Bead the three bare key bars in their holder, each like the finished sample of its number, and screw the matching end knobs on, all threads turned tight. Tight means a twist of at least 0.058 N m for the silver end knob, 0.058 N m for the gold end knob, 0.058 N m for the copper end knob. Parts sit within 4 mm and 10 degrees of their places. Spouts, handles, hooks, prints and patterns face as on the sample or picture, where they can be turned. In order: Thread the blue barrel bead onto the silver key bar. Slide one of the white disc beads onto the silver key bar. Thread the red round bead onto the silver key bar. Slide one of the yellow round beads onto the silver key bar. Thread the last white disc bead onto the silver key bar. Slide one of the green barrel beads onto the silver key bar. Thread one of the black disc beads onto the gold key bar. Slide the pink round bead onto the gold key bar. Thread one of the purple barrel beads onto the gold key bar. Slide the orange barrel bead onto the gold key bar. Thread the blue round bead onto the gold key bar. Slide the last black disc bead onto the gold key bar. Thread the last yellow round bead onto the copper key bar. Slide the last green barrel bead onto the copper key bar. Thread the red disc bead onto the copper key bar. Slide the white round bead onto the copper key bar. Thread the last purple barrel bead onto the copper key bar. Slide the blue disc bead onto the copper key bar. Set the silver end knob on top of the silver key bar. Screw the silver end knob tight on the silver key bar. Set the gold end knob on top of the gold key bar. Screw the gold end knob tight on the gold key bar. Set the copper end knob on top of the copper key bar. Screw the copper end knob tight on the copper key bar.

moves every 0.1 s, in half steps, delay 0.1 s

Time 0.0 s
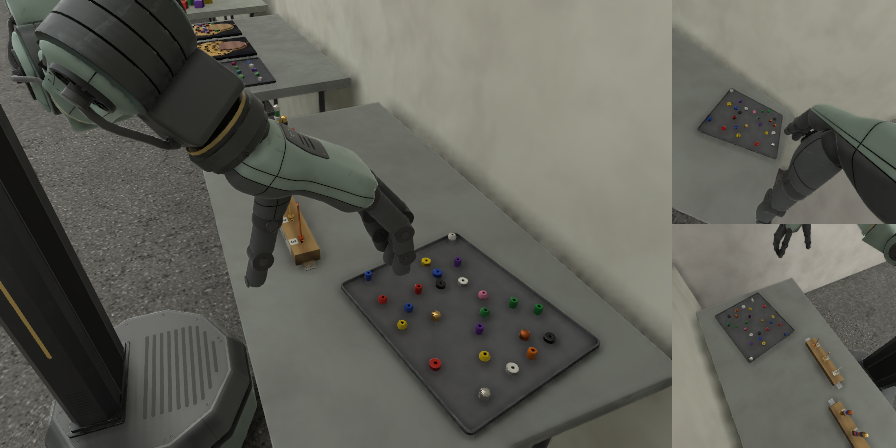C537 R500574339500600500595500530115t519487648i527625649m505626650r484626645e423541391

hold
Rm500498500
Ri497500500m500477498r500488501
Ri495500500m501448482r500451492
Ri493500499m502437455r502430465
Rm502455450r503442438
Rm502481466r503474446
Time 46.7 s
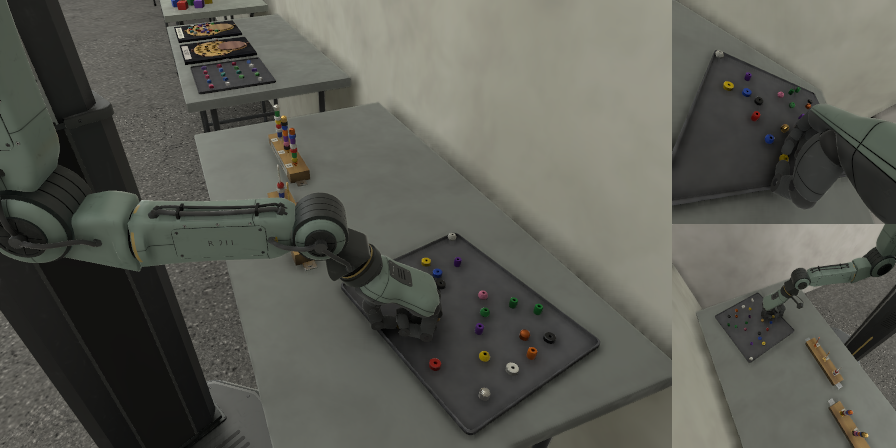C537 R528645374500600500600500499003t522538628i525569630m508552589r487549579e413576364

Rm500500496r500500496
Rm500500496r500500497
Rt501503499i501497499m500500496r500500497
R500496500t501504499m500500496r500501497
R500482500m500500497r500501497
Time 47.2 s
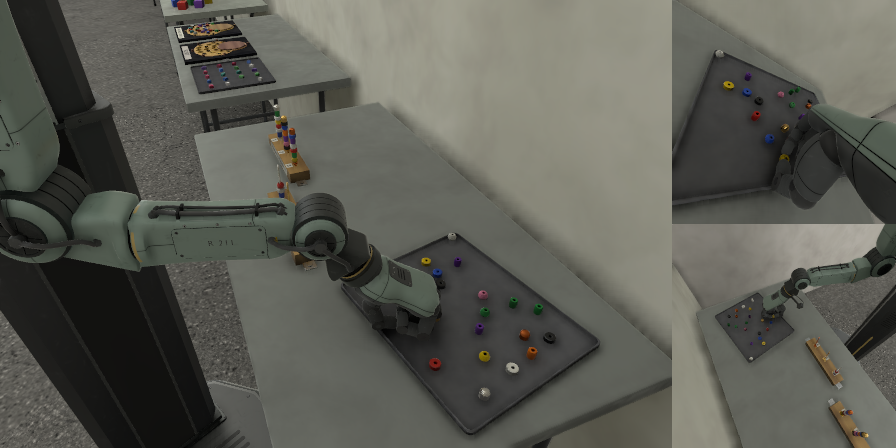C537 R528645374500600500600500499001t522540628i525568630m508552583r487549574e413576364

R498466502
R490448513500498500500i500496499m500501498r500501498
R481436530500496500500
R468434550500494500500
R458440564500494500500
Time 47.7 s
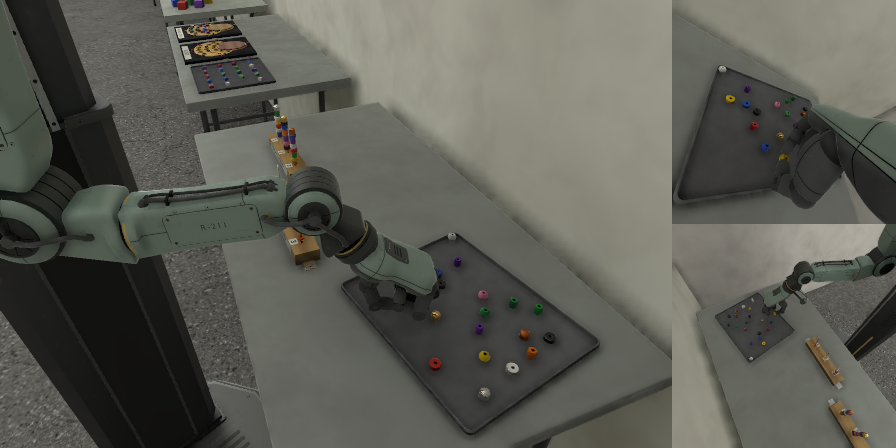C537 R526634377500600500600500500002t522540628i525568631m508553579r487550569e410576364

R452448576500492502500
R449456579500492502500
R447464581502492502500
R447468585502490502500
R445472585502490502500
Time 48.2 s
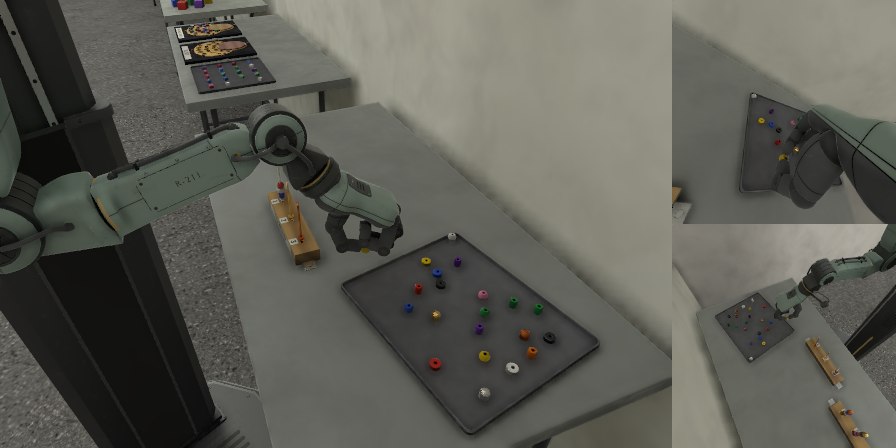C537 R513620397501600499600500507002t522540629i524568631m508553578r487551569e404575358

R444476587502490500500
R444478589502490500500
R444480589502490502500
R444484589502490502500
R444488589502490502500
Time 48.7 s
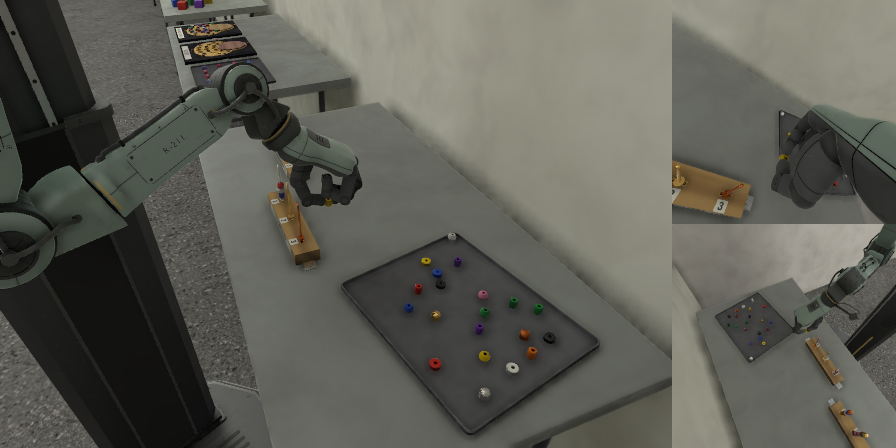C537 R497613420501600499599499515002t522540629i524568631m508553578r487551569e409575352

R444490591502490502500
R444492589502490502500
R444496591500490502500
R444502589500490502500
R449508581502492502500
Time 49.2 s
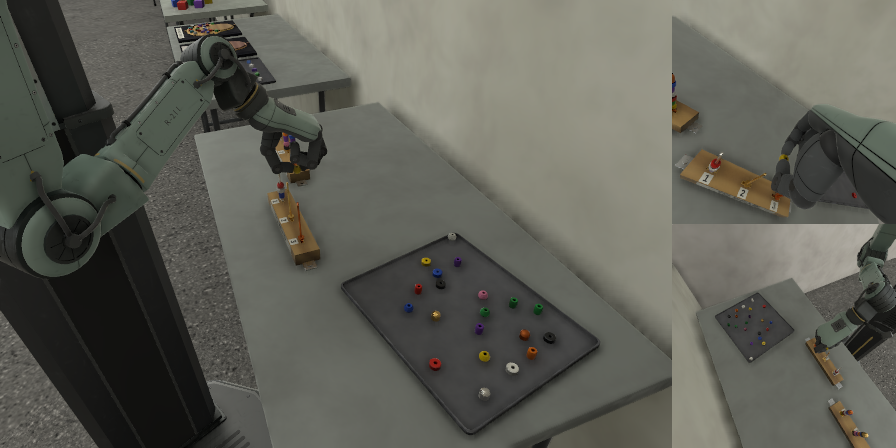C537 R482610444501600499597499524002t522540629i524568631m508553578r487551569e418576358

R455514568502492502500
R469520546
R484522526
R494514511
R499504504502498500500
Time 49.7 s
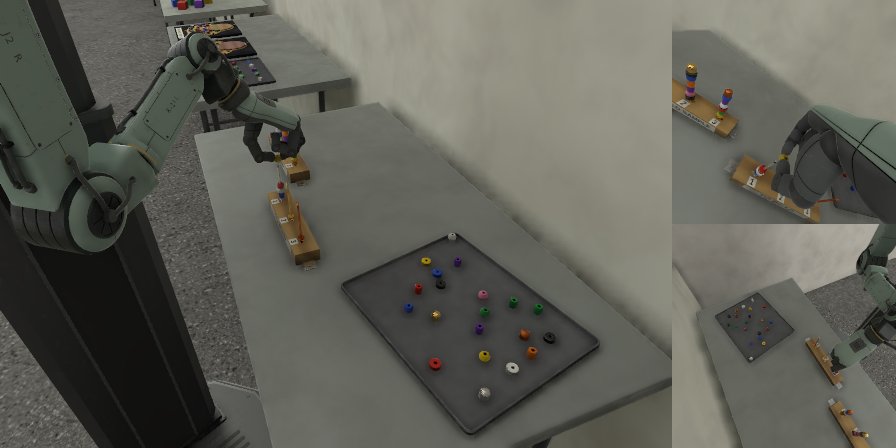C537 R472614459500600499596500529002t522540629i524568631m508553578r487551569e422576366

R500500500
hold
R500502500
R500508500
R500516500
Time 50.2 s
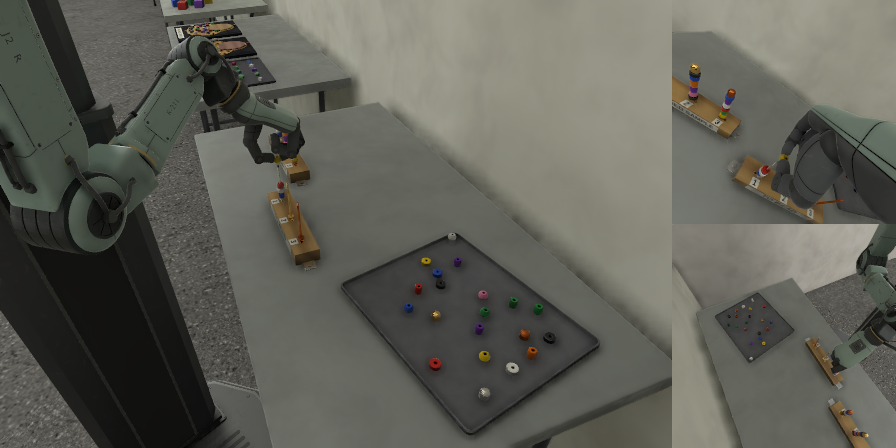C537 R472615460500600500595500530002t522540629i524568631m508553578r487551569e422576366

R500518500
R500520500
R500524500
R500530500
R498532498
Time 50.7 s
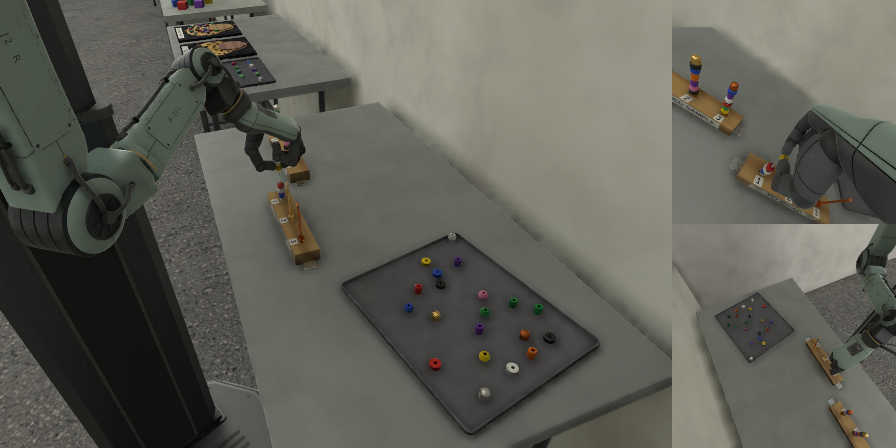C537 R472621460500600500595500530002t522540629i524568631m508553578r487551569e422576365

R500528500t500503499i500497498
R500522500t500501500i500499500
R500514500500500500500t500499500i500501500
hold
R500502500t500499500i500501500
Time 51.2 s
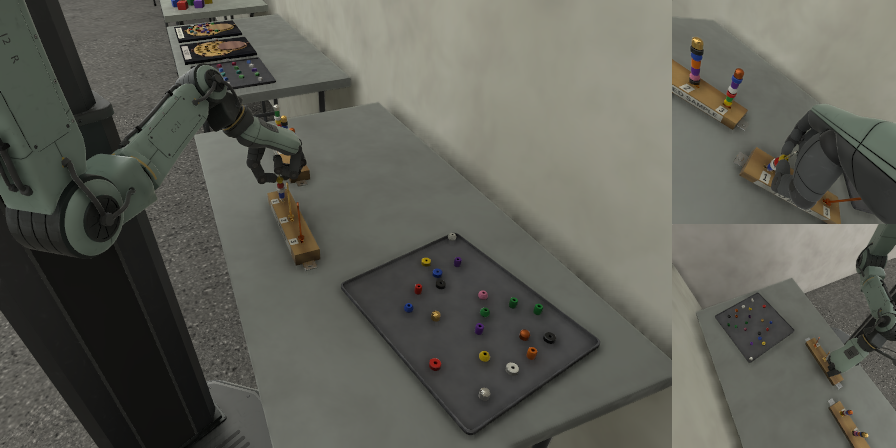C537 R472628460500600500595500530002t522539629i524569631m508553578r487551569e421576364

Rt500499500i500501500
Rt500496500i499503500
Rt501492500i499510499m500500503r500499503
Rt500494500i499508499m500500507r500499506
Rt500499500m500500507r500498507
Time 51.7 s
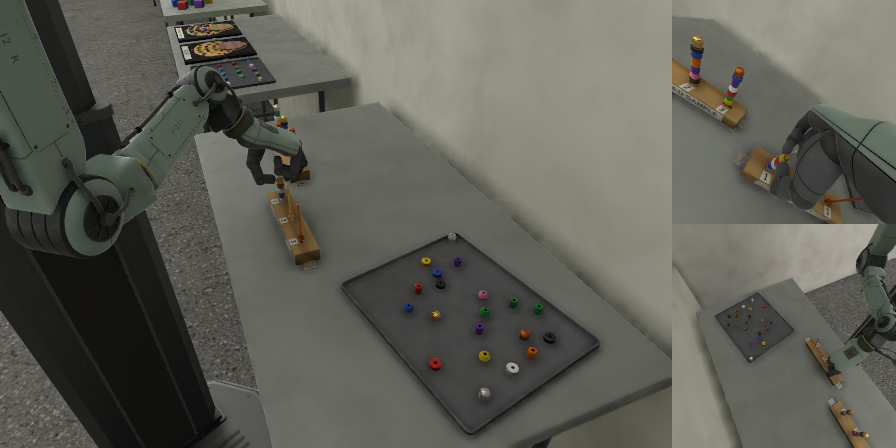C537 R472628460500600500595500530010t522534629i524573631m508553579r487550570e421576364

R500498500t500502500i500501500m500500507r500499506
R500494500r500499504
R500482500t500501500m500500503r500500503
R500468500
R505452495
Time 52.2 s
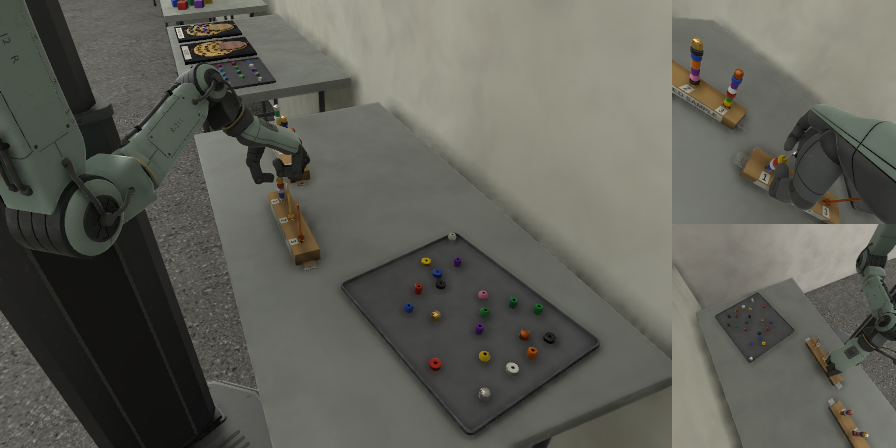C537 R472626460500600500595500530013t522534629i523578630m508553589r487548579e421576364

R510434487
R527440468500502500500
R552466439500504500500
R569486421
R572496416500504500500
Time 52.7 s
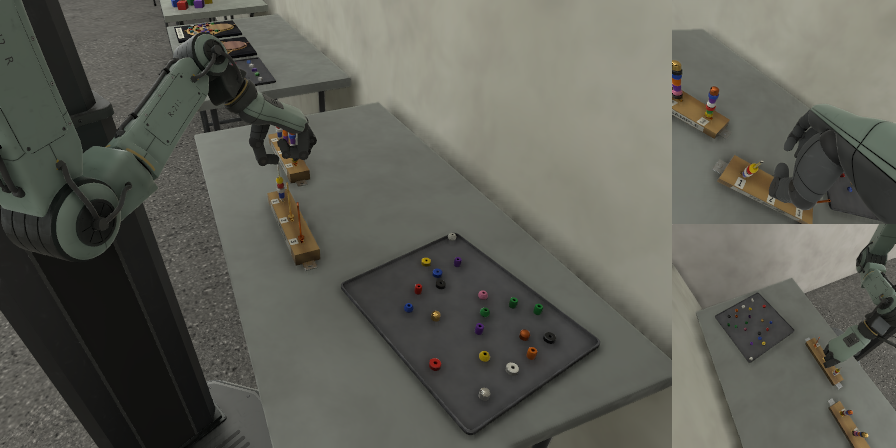C537 R478613453500600500596500528012t522534629i523578630m508553589r487548580e420576362

R571500418498504498500
R571504418498504498500
R571506418498504498500
R571508418500504498500
R571508418500506498500
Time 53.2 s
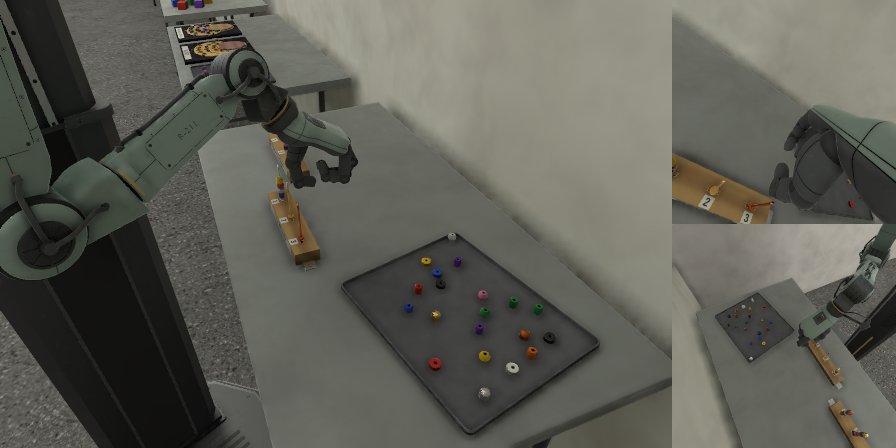C537 R498612430500600500597500526012t522534629i523578630m508553589r487548580e413576356

R572510416
R571512418499504496500
R571514418499504496500
R571516418498504498500
R571516418498506498500
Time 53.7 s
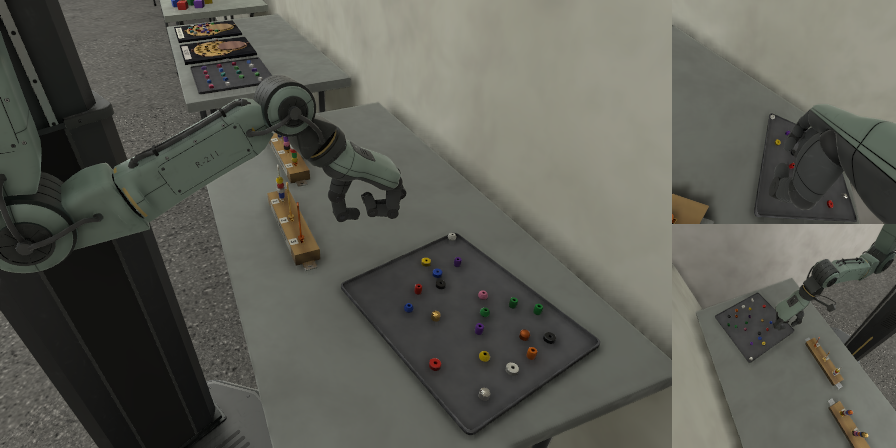C537 R517615407501600501598499522012t522534629i523578630m508553589r487548580e412576360

R571516418
R571518420498504498500
R571520420498504498500
R571522420498504498500
R571524420498504500500
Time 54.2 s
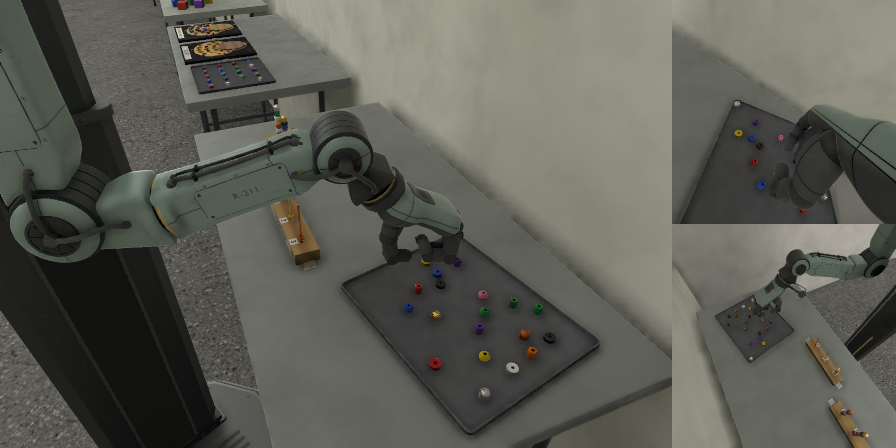C537 R537620385502600501598498519012t522534629i523578630m508553589r487548580e422576365

R571526420498504500500
R569530419498506498500
R566534423
R561538430498504498500
R554542437
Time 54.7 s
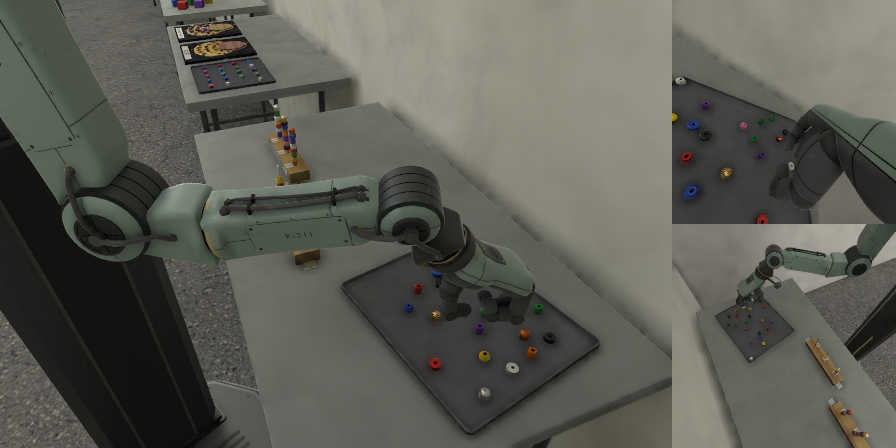C537 R556628363502600501599498515012t522534629i523578630m508553589r487548580e440575363

R539542455
R524536475500502498500
R509524491
R502510500
R500502502
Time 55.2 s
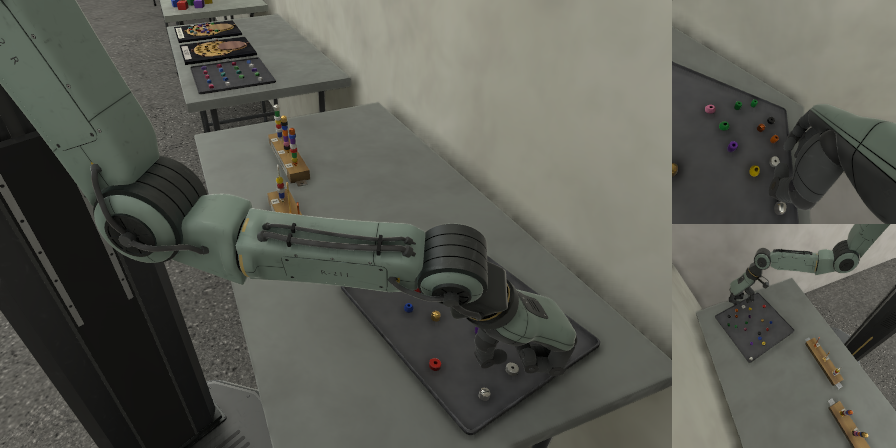C537 R565637352502600501599497513012t522534629i523578630m508553589r487548580e450572359

hold
hold
R504506501
R508516503
R508522503t500504500i500497501
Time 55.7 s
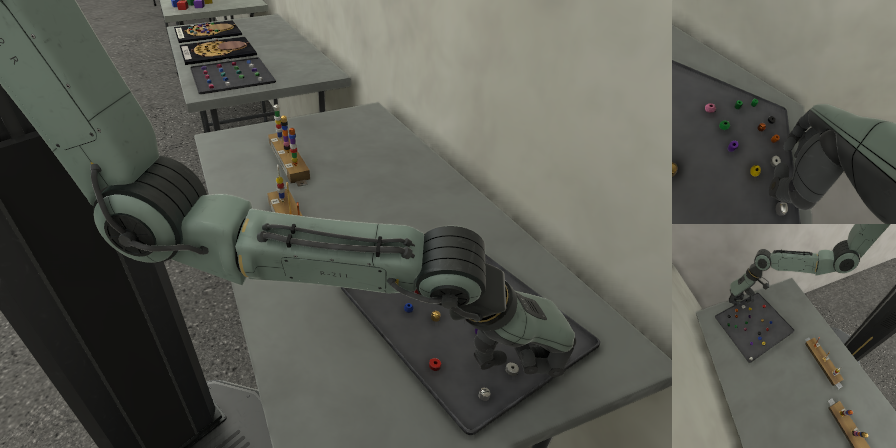C537 R565639352503600500599497513012t522534629i523578630m508553589r487548580e450572359

R506524501t500505500i500496501
R502520500i501495500
R500514500i501494500
Rt500501500i501494500
Rt500501500i501495500
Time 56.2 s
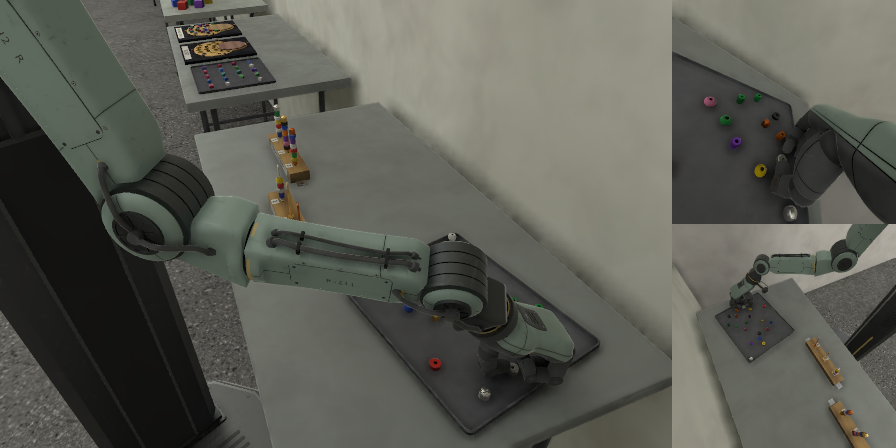C537 R567644353503600501599497513005t523539629i524573631m508553589r487548580e453571359

Rt500502500i501494500
Rt500500499i500499499
Rt500502498i500497498m500500499r500500499
Rt500505497i500496496m500500496r500500496
Ri501495497
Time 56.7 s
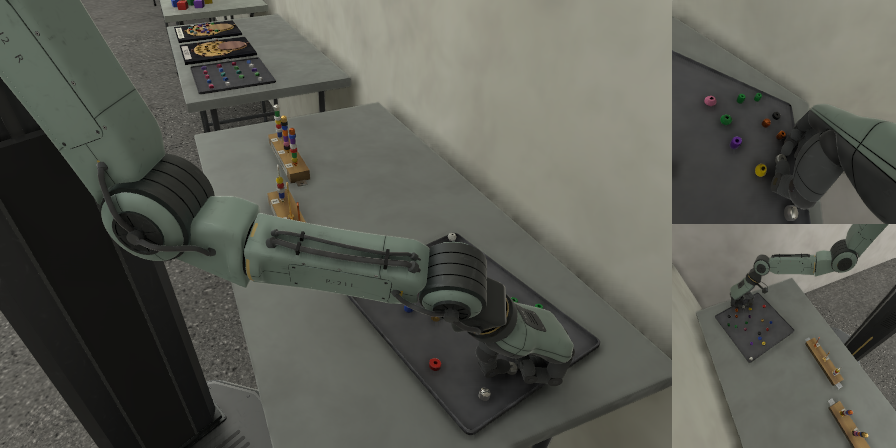C537 R567644353503600501599497513003t522539629i525568631m508553589r487548579e453571359

R500490502t501507497i501494497m500500496r500500496
R500474502m500500496r500500497
R490456511m500500496r500500497
R478440525m500500496r500501497
R461438543
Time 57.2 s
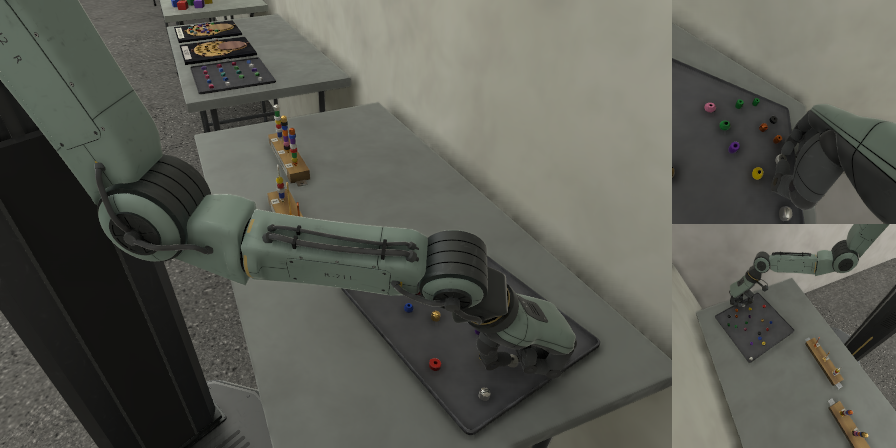C537 R566640353503600500599497513003t522539629i524568631m508553583r487549574e451572360

R447444559m500500496r500501497
R439452570500498502500
R436460575m500501497r500501497
R434466577
R431470579502498500500
